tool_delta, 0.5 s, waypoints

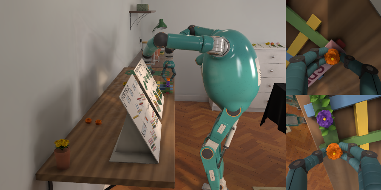R 205 541 2425, 0 100 0, -96 0 29, 20, tips 0 -19 145, 12 19 146, -12 18 146. L 29 541 2169, -1 100 0, -83 -1 -56, 21, tips 0 19 144, 12 -18 145, -12 -19 146. Base. Camera 582, 0 27 96, 100 -1 0

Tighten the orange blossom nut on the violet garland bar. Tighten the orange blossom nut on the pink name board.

R502500500499500622485t500514494i500488496m500487496 L498499500500499622485t500483493i500513496m500515495 B500500500
